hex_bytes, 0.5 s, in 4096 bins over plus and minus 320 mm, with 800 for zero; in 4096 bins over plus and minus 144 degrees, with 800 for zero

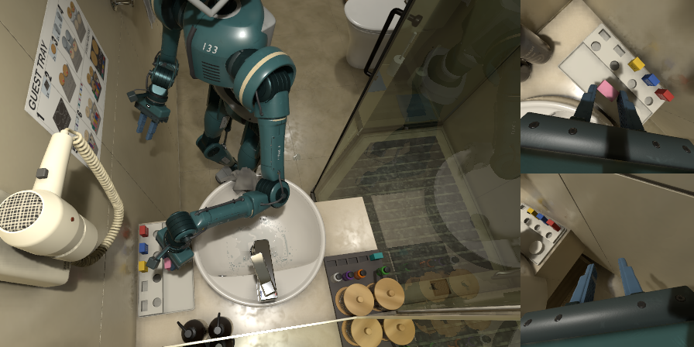R -370 930 580, -41 74 -53, -79 1 62, 35. L -237 953 152, -31 92 -25, -65 -1 76, 34. Base. Camera 1912, 3 91 42, 100 -3 0

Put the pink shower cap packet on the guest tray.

800800800800800800AE24AE72F6798258017AFBA3800800800
